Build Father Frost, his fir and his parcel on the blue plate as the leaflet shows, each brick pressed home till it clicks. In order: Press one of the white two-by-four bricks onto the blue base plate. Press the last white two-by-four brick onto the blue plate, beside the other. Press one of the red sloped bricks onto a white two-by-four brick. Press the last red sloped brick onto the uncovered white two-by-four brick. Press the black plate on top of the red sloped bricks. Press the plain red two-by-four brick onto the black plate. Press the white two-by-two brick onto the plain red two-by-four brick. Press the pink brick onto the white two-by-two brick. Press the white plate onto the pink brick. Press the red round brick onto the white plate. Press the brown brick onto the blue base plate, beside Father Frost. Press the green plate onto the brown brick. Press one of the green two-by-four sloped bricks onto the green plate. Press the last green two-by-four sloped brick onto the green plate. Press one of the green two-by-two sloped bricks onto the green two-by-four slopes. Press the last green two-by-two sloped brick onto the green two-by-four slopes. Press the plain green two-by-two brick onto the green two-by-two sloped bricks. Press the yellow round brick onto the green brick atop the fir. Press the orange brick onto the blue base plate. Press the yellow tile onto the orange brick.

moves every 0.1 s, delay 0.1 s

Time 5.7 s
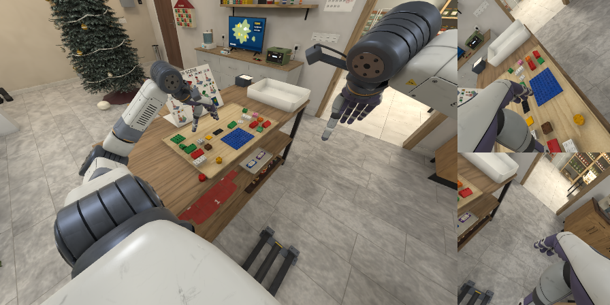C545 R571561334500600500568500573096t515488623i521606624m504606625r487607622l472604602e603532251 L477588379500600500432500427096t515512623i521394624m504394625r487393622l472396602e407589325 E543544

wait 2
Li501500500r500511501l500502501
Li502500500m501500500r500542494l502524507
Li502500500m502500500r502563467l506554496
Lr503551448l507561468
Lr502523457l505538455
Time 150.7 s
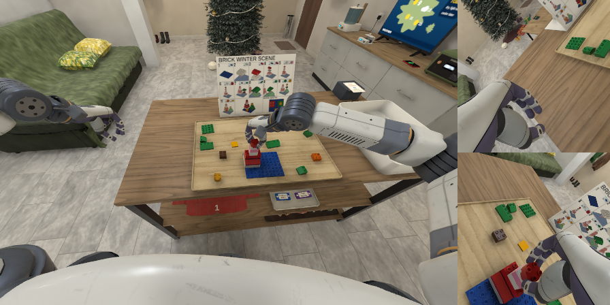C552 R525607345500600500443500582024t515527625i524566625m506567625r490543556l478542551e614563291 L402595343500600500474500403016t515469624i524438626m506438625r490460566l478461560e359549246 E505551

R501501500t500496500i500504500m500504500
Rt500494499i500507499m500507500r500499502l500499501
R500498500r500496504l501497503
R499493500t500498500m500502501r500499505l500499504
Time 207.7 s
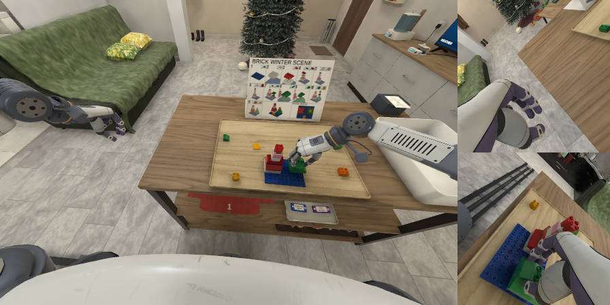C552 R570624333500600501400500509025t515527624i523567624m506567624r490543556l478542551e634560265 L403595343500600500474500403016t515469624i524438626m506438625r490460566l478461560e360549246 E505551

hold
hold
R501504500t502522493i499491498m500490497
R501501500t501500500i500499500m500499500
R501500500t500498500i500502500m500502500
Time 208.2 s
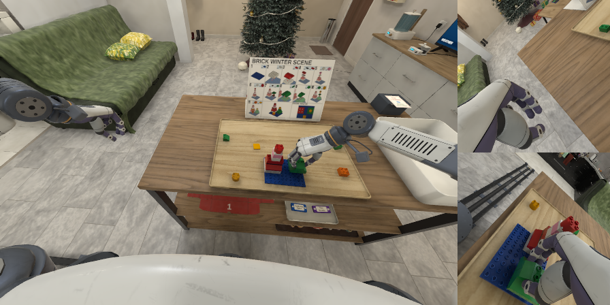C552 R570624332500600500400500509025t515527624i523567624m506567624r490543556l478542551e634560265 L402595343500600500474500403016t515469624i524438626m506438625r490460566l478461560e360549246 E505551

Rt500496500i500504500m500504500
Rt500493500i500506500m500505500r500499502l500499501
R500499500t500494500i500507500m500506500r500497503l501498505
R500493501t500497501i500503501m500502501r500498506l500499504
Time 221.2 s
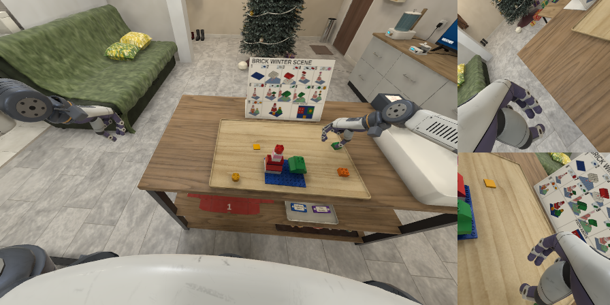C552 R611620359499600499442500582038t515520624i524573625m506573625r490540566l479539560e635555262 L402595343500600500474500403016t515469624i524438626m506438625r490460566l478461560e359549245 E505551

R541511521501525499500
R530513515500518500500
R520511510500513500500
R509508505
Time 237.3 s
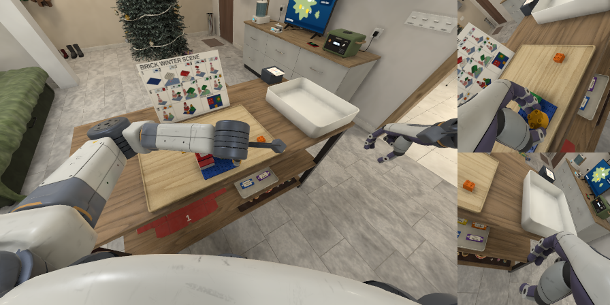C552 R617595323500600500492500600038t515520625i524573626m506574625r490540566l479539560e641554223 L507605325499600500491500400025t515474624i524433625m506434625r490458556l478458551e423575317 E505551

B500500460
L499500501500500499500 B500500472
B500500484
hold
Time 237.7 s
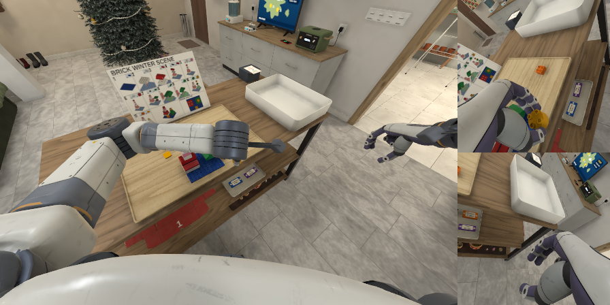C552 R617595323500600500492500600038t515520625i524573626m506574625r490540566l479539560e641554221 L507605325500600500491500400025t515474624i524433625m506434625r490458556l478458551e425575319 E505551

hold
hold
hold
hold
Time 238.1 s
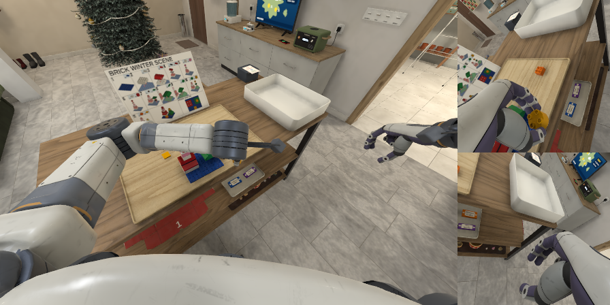C552 R617595323500600500492500600038t515520625i524573626m506574625r490540566l479539560e641554220 L507605325500600500491500400025t515474624i524433625m506434625r490458556l478458551e425575319 E505551

hold
L497500503500498500500e498497500
L493500507500496500500e494490501
L486499513500491500500e488480502
L480498519500487500500e484472502
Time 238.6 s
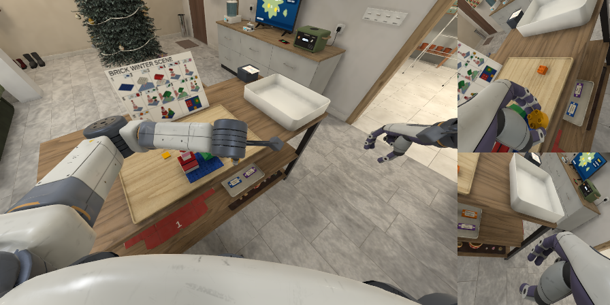C552 R617595323500600500492500600038t515520625i524573626m506574625r490540566l479539560e641554220 L505605327500600500494500400025t515474624i524434625m506434625r490458556l478458551e424574319 E505551

L475498524500483500500e481468501
L472499527500482500500e481468499
L470498528500481500500e483466498
L469498529500480500500e485468497
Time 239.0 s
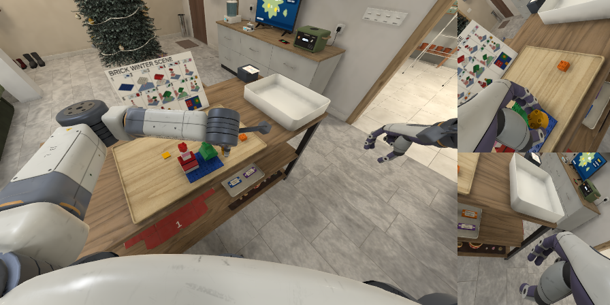C552 R617595323500600500492500600038t515520625i524573626m506574625r490540566l479539560e641554220 L497605335500600500513500401025t515474624i524434625m506434625r490458556l478458551e418563319 E505551

Re500500500 L470499529500480500500t500488497r500499499e486480496
L471501528500481500500i500506499e489485496
L472507526500482500500e491489496
L475512523500484500500e494496497
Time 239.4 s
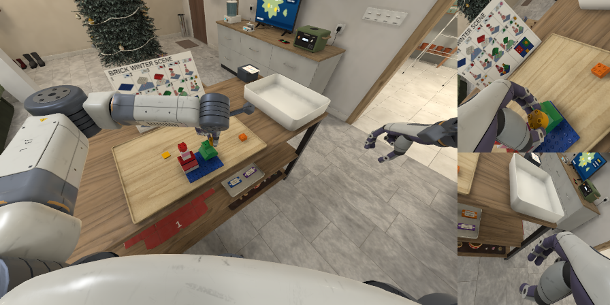C552 R617594323500600500492500600038t515520625i524573626m506574625r490540566l479539560e641554220 L486604346500600500538500408025t515474624i524434625m506434625r490457556l478458551e412554318 E505551

L482514518500488500500e496504498
L488514512500492501500e497507499
L494509506
hold
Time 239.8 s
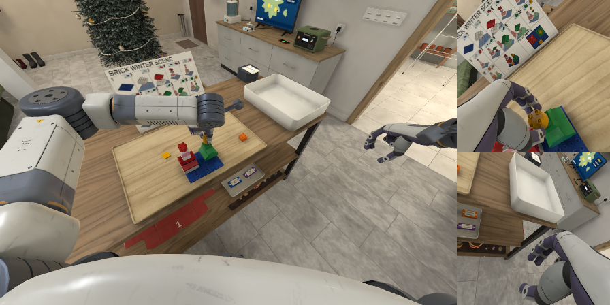C552 R617595323500600500492500600038t515520625i524573626m506574625r490540566l479539560e641554220 L478609353500600500554500416025t515474624i525434625m506434625r490457556l478458551e410554317 E505551

hold
hold
L501505499500499500500t502489498
L502509499500498500500
L500509499500498500500
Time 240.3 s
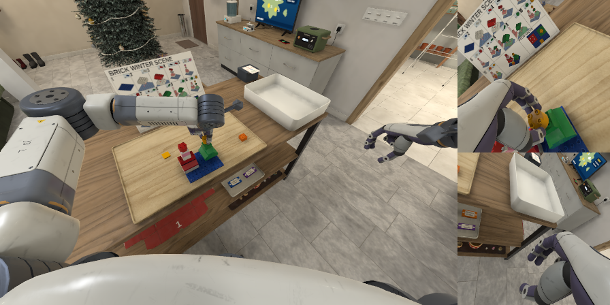C552 R617595323500600500492500600038t515520625i524573626m506574625r490540566l479539560e641554220 L478611353500600500555500416025t515474624i525434625m506434625r490457556l478458551e410555317 E505551

L497504501
L495502500t501487497i498506498
Lt501485496i498507498m499506498
L500502499t501484496i498508498m499507497
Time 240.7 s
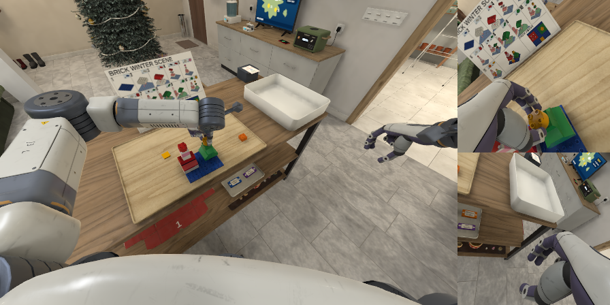C552 R617595323500600500492500600038t515520625i524573626m506574625r490540566l479539560e641554220 L477612353500600500556500417025t516474624i524434625m506434625r490457556l478458551e410556317 E505551

L503501499t501483495
L504501501m500507497
L502501503
L498501502
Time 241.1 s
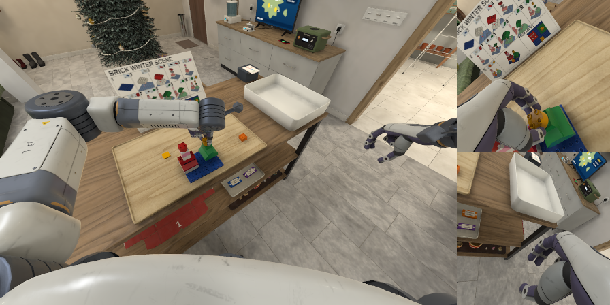C552 R617595323500600500492500600038t515520625i524573626m506574625r490540566l479539560e641554220 L478613353500600500556500417024t515473624i524433625m505434625r490457556l478458551e411556317 E505551

L495501500
L496502499
L500503499
L501507500
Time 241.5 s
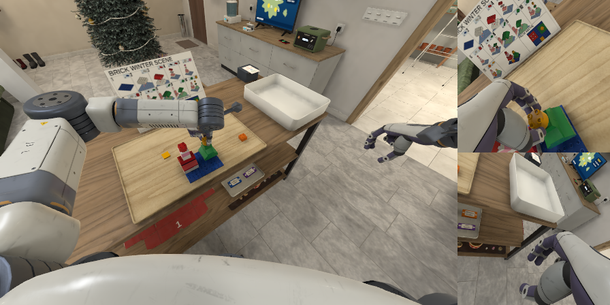C552 R617595323500600500492500600038t515520625i524573626m506574625r490540566l479539560e641554220 L477613354500600500556500417025t515474624i524434625m506434625r490457556l478458551e409556317 E505551

L501510500
L500513500
L500513500
L499513499
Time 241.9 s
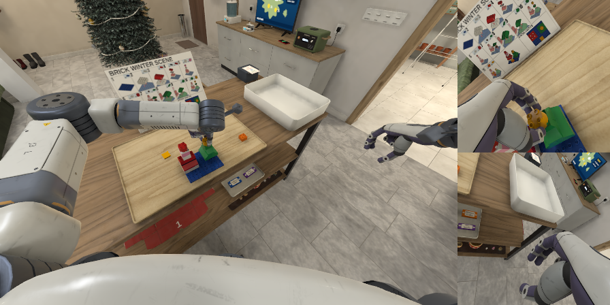C552 R617595323500600500492500600038t515520625i524573626m506574625r490540566l479539560e641554220 L477614354500600501556501417024t515473624i524434625m506434624r490457556l478458551e410557317 E505551

L499511500
L500506500
L500502500e499498500
L500501500e499497500
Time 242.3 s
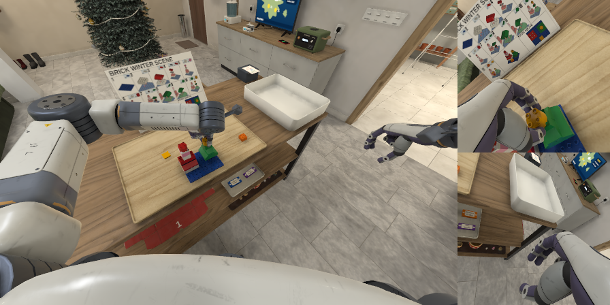C552 R617595323500600500492500600038t515520625i524573626m506574625r490540566l479539560e641554221 L477615354500600501556501417024t515473624i524434625m506435624r490457556l478458551e410558317 E505551

Le499498500
hold
hold
hold
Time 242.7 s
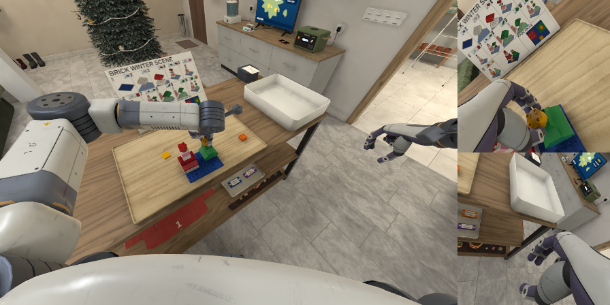C552 R617595323500600500492500600038t515520625i524573626m506574625r490540566l479539560e641554220 L477615354500600500556500417024t515473624i524434625m506434624r490457556l478458551e410557317 E505551

L500501500t501492498i499505499m500504499
L500500500t500499500i500500501m500501500
Lt500502500i500498500m500498500
L500500500t500504500i500496500m500496500
Lt500504500i500496499m500495500
L500498500m500497500
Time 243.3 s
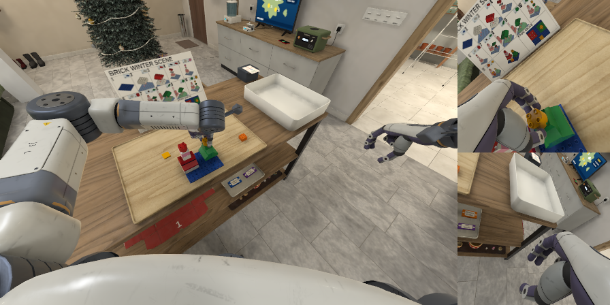C552 R617595323500600500492500600038t515520625i524573626m506574625r490540566l479539560e641554220 L477614353500600500556500417029t515476624i524431626m506432624r490457556l478458551e410557317 E505551

L500495500i500497500m500497500r500502504l500501501
L500490500r500501504l501502505
L500483500m501498501r500502507l500501504
L500477500l500501503
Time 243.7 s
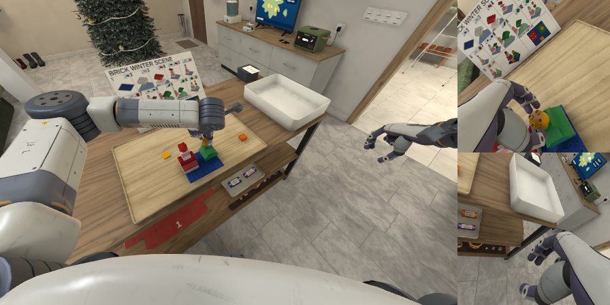C552 R617595323500600500492500600038t515520625i524573626m506574625r490540566l479539560e641554220 L477612353500600500556500417037t514479624i524427626m506428625r490459559l479460554e410556317 E505551

L500477500r500500503l500500502
L500482499t501501500r500500502
L500490500r500500502l500500502
L500496500r500500502
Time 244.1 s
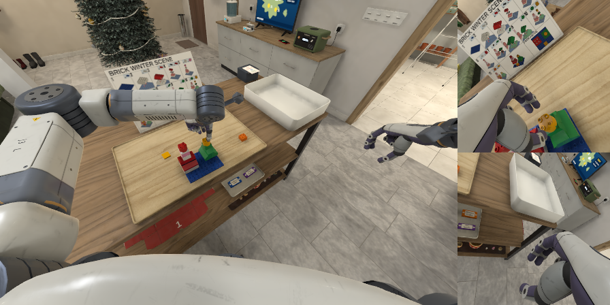C552 R617595323500600500492500600038t515520625i524573626m506574625r490540566l479539560e641554220 L477604353500600500556500417038t515479624i524427626m507427625r490459564l478460557e410552317 E505551

Ll500500502
Lr500500501
Ll501500501
B500500495
B500500481
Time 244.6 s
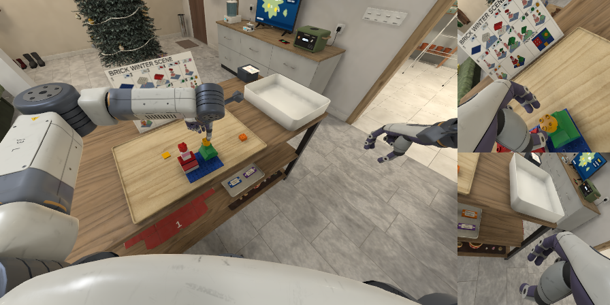C552 R617595323500600500492500600038t515520625i524573626m506574625r490540566l479539560e641554220 L477604353500600500556500417038t515480624i524427626m507427625r490460566l478460559e410552317 E505551

B500500463
B500500450
B500500449
B500500459
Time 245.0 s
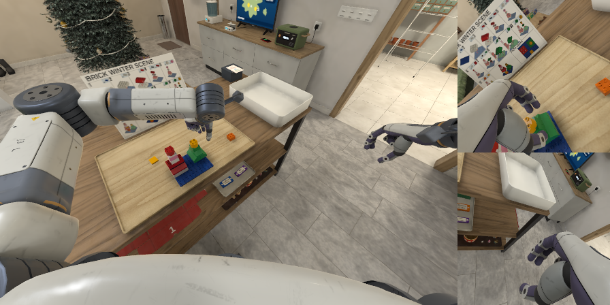C552 R617595323500600500492500600038t515520625i524573626m506574625r490540566l479539560e641554223 L477604353500600500556500417038t515480624i524427626m507427625r490460566l479460559e408552315 E505551

B500500478
hold
hold
hold
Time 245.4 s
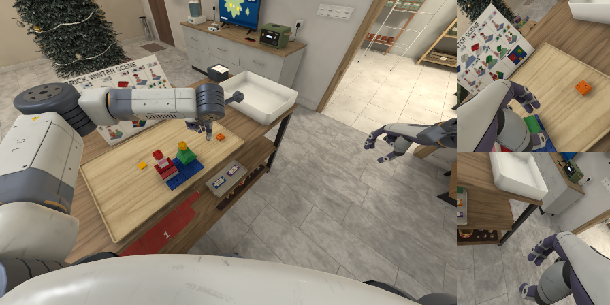C552 R617595323500600500492500600038t515520625i524573626m506574625r490540566l479539560e641554220 L477604353500600500556500417038t515480624i524427626m507427625r490460566l479460559e410552317 E505551

hold
hold
hold
hold
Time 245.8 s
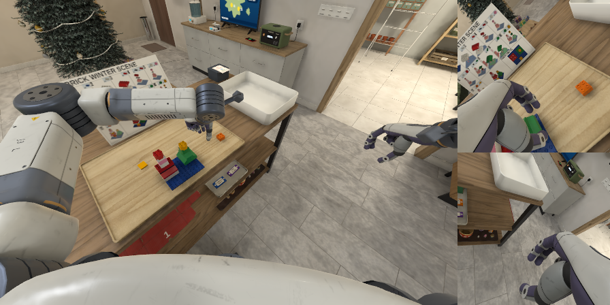C552 R617595323500600500492500600038t515520625i524573626m506574625r490540566l479539560e641554220 L477604353500600500556500417038t515480624i524427626m507427625r490460566l479460559e410552317 E505551

B500500498
B500500486
B500500468
B500500452
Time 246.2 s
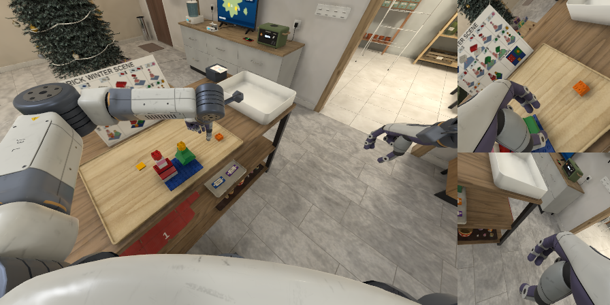C552 R617595323500600500492500600038t515520625i524573626m506574625r490540566l479539560e641554220 L477604353500600500556500417038t515480624i524427626m507427625r490460566l479460559e410552317 E505551

B500500447
B500500453
B500500470
hold
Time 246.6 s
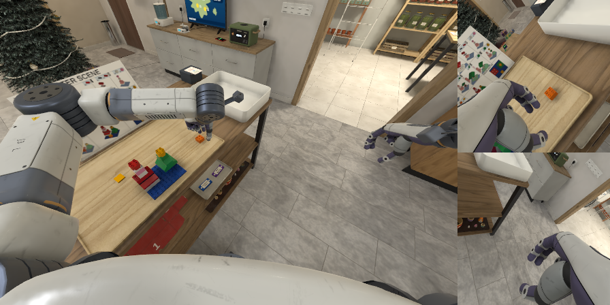C552 R617595323500600500492500600038t515520625i524573626m506574625r490540566l479539560e640554220 L477604353500600500556500417038t515480624i524427626m507427625r490460566l479460559e409552317 E505551

hold
hold
hold
hold
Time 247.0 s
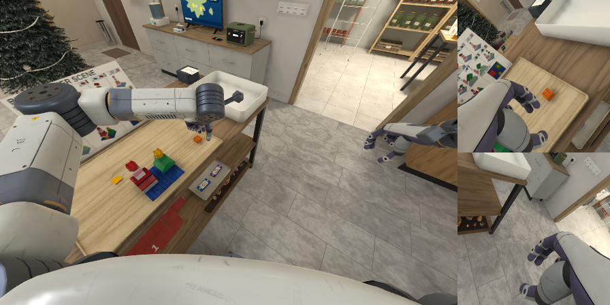C552 R617595323500600500492500600038t515520625i524573626m506574625r490540566l479539560e641554220 L477604353500600500556500417038t515480624i524427626m507427625r490460566l479460559e410552317 E505551

hold
hold
hold
E514501
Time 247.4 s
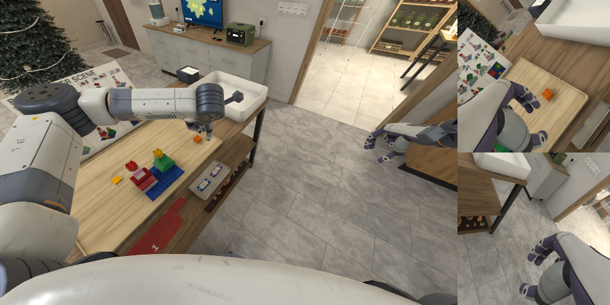C552 R617595323500600500492500600038t515520625i524573626m506574625r490540566l479539560e641554220 L477604353500600500556500417038t515480624i524427626m507427625r490460566l479460559e410552317 E505551

E542501
E576501
E602501
E610501
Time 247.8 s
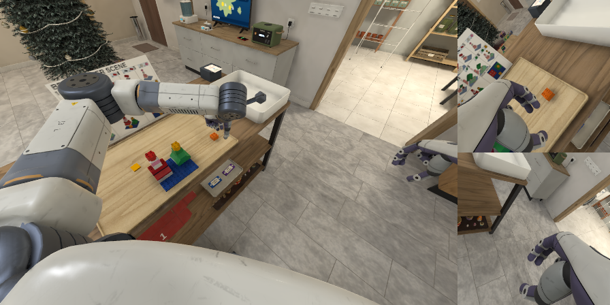C552 R632595300500600500511500599038t515520625i524573626m506574625r490540566l479539560e637554194 L501604355500600500540500408038t515480624i524427626m507427625r490460566l479460559e428552332 E516552

E597501
E567500
hold
hold
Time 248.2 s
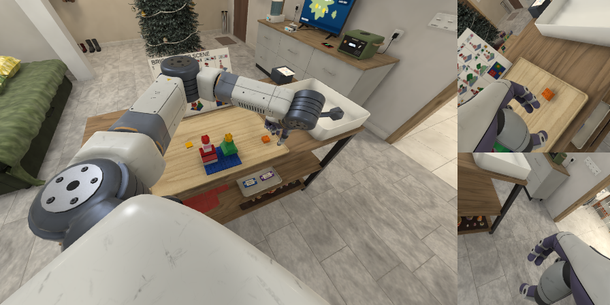C553 R649595245500600500547500588038t515520625i524573626m506574625r490540566l479539560e614554145 L548604346500600500503500400038t515480624i524427626m507427625r490460566l479460559e472552352 E538552

hold
hold
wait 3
B495503500
B485509500
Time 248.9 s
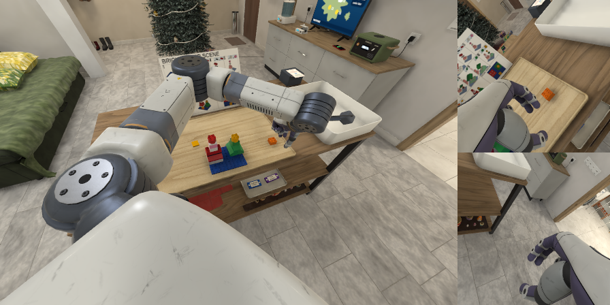C552 R650595241500600500550500587038t515520625i524573626m506574625r490540566l479539560e611554142 L552604344500600500500500400038t515480624i524427626m507427625r490460566l479460559e475552353 E540552

B479513500
B482510500
hold
hold
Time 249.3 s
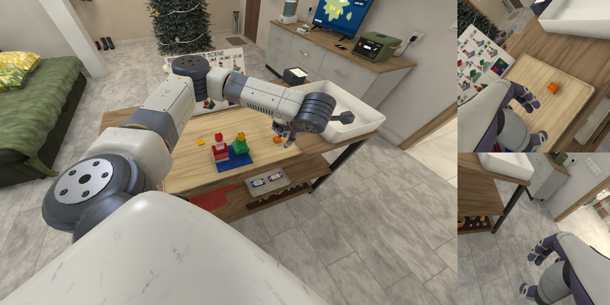C552 R650594241501600500550500587038t515520625i524573626m506574625r490540566l479539560e612554142 L552603344500600500500500400038t515480624i524427626m507427625r490460566l479460559e477552353 E540552

hold
hold
hold
hold
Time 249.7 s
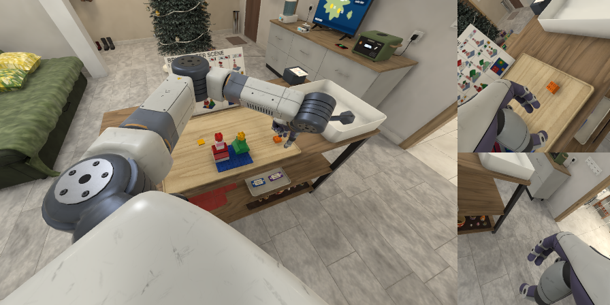C553 R649595241500600500550500587038t515520625i524573626m506574625r490540566l479539560e610554141 L551604344500600500500500400038t515480624i524427626m507427625r490460566l479460559e474552352 E540552

hold
hold
hold
hold
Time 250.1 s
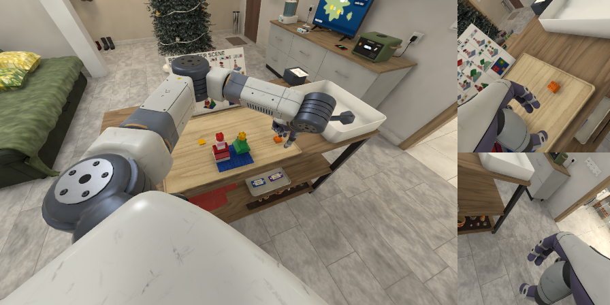C552 R650595241500600500550500587038t515520625i524573626m506574625r490540566l479539560e611554142 L552604344500600500500500400038t515480624i524427626m507427625r490460566l479460559e476552353 E540552

hold
B500500496
B500500483
B500500465
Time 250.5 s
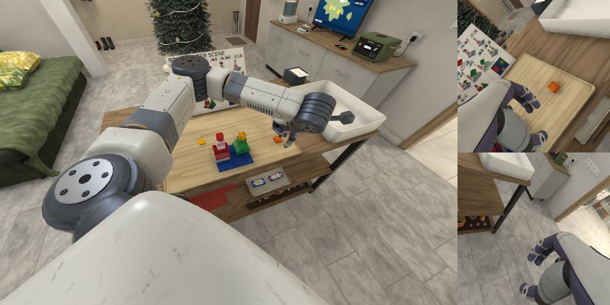C552 R650595241500600500550500587038t515520625i524573626m506574625r490540566l479539560e611554142 L552604344500600500500500400038t515480624i524427626m507427625r490460566l479460559e476552353 E540552

B500500451
B500500447
B500501454
B500501471
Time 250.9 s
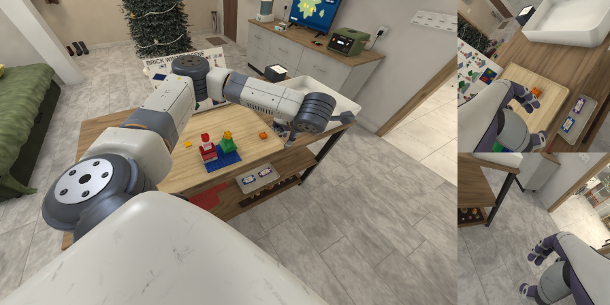C552 R650595241500600500550500587038t515520625i524573626m506574625r490540566l479539560e610554139 L552604344500600500500500400038t515480624i524427626m507427625r490460566l479460559e478552353 E540552

hold
hold
hold
hold
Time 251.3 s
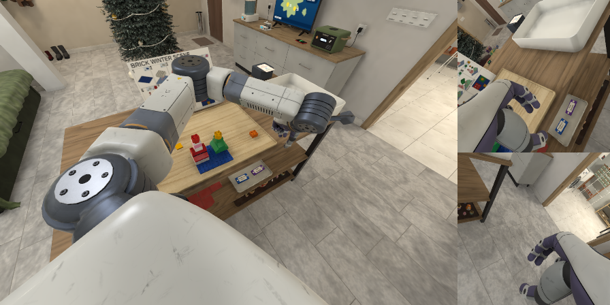C552 R650595241500600500550500587038t515520625i524573626m506574625r490540566l479539560e611554142 L552604344500600500500500400038t515480624i524427626m507427625r490460566l479460559e476552353 E540552

hold
L499501502500504500500
L498502505500508500500
L495504509500516500500
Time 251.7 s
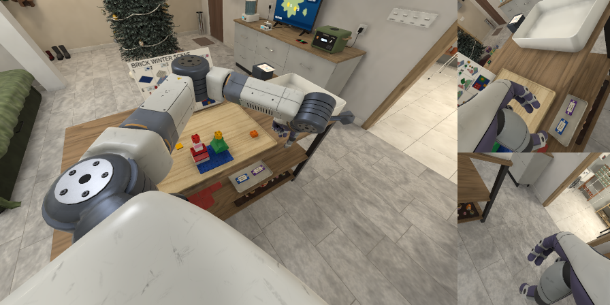C552 R650595241500600500550500587038t515520625i524573626m506574625r490540566l479539560e611554142 L551604345500600500498500400038t515480624i524427626m507427625r490460566l479460559e475552353 E540552

L494506513500523500500
L492507516500528500500
L492508517500531499500
L491508517500532499500e455499500
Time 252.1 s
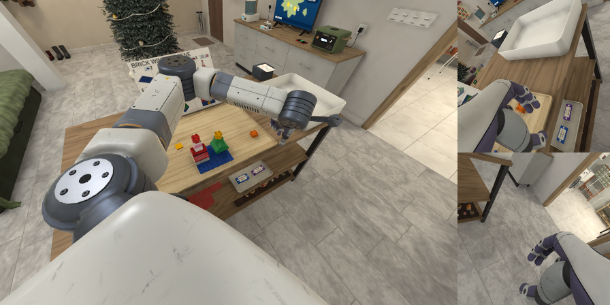C552 R650595241500600500550500587038t515520625i524573626m506574625r490540566l479539560e611554142 L550605348500600500476500403038t515480624i524427626m507427625r490460566l479460559e464553354 E540552

L492508518500533499500
L492507518500533500500
L492508518500533500500
L491508518500533500500
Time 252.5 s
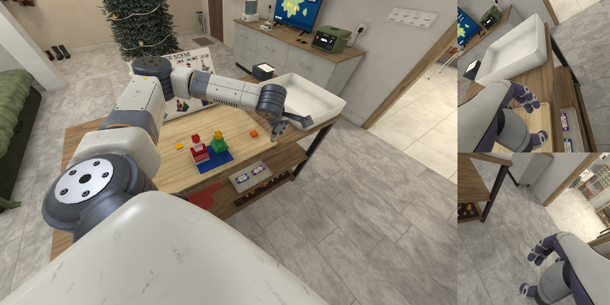C552 R650595241500600500550500587038t515520625i524573626m506574625r490540566l479539560e611554142 L547609356500600500434500425038t515480624i524427626m507427625r490460566l479460559e448553353 E540552

L491508518500533499500
L491508518500533499500
L492508518500533500500
L492508518500532500500
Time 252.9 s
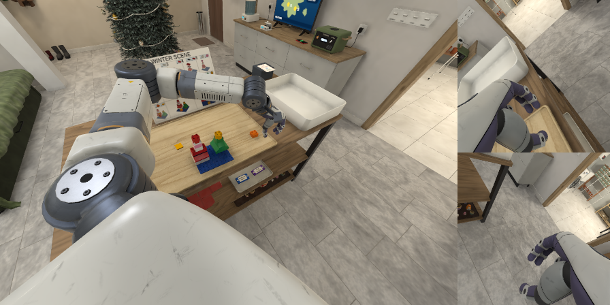C552 R650595241500600500550500587038t515520625i524573626m506574625r490540566l479539560e611554142 L543612362500600500408500460038t515480624i524427626m507427625r490460566l479460559e438554351 E540552

L493508518500533500500
L492508518500533499500
L492508518500534499500
L492508517500533500500e516510503
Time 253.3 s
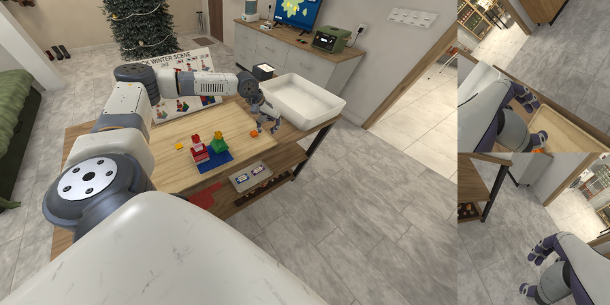C552 R650595241500600500550500587038t515520625i524573626m506574625r490540566l479539560e611554142 L540615369500600500400500501038t515480624i524427626m507427625r490460566l479460559e438557351 E540552

L492508517501533500500e521509504
L493508517501533500500e526509504
L492508517500534500500e531508504
L492508517500534500500
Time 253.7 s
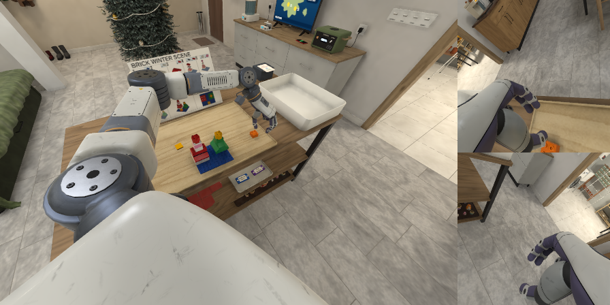C552 R650595241500600500550500587038t515520625i524573626m506574625r490540566l479539560e611554142 L537618376500600500410500543038t515480624i524427626m507427625r490460566l479460559e445561352 E540552

L492508518501533500500
L493510517501531500500
L493512515500528500500
L495512512500522500500
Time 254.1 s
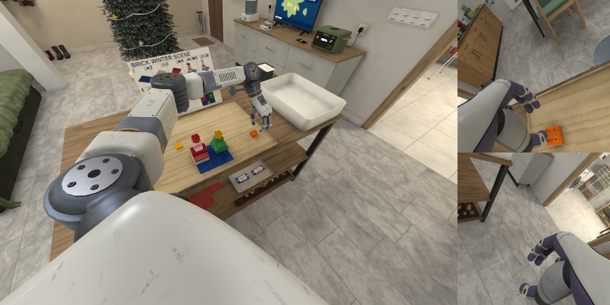C552 R650594241500600500550500587038t515520625i524573626m506574625r490540566l479539560e611554142 L534621383500600500436500577038t515480624i524427626m507427625r490460566l479460559e459563353 E540552

L496511508500515501500
L498507504501508501500
hold
hold
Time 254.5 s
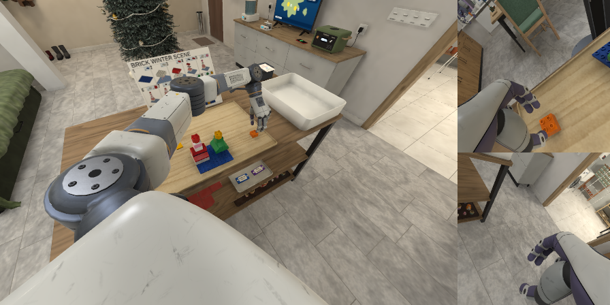C552 R650594241500600500550500587038t515520625i524573626m506574625r490540566l479539560e611554142 L532625386500600499454501589038t515480624i524427626m507427625r490460566l479460559e471565352 E540552

L500500501500500500500
hold
L500500500
L500506500
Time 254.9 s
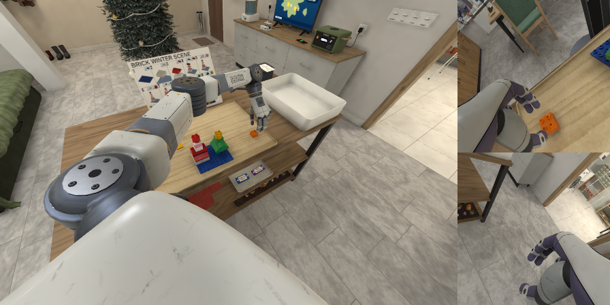C552 R650594241500600500550500587038t515520625i524573626m506574625r490540566l479539560e611554142 L532625386500600500456500590038t515480624i524427626m507427625r490460566l479460559e471565352 E540552

L499516500
L499523500
L500523500
L500517500
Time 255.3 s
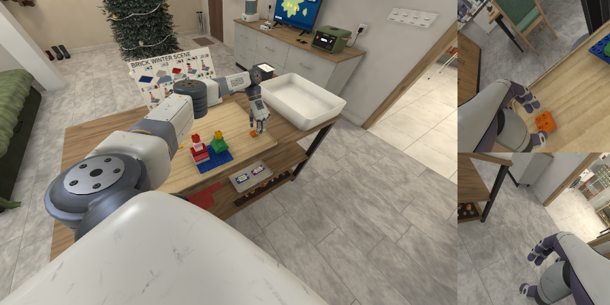C552 R650594241500600500550500587038t515520625i524573626m506574625r490540566l479539560e611554142 L532629386500600500456500590038t515480624i524427626m507427625r490460566l479460559e472568352 E540552

L500509500
hold
hold
hold
